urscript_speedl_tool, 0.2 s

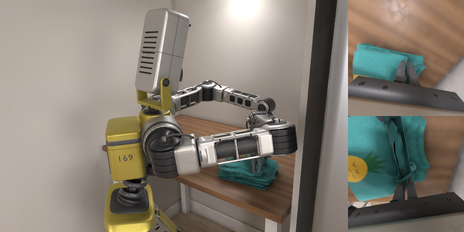R 289 558 978, 0 100 3, 87 2 -49, 8. L 353 547 1095, 0 100 0, 88 0 -48, 7. Base. Camera 1424, -2 31 95, 100 6 0

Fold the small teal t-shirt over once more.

speedl(in_tool([0.001, 0.007, 0.000, 0.21, 0.03, 0.00]), a=5) # right
rq_move(178) # right
speedl(in_tool([0.000, 0.000, 0.000, 0.00, 0.00, 0.00]), a=5) # left
rq_move(238) # left
set_base([0.000, 0.000, 0.00])
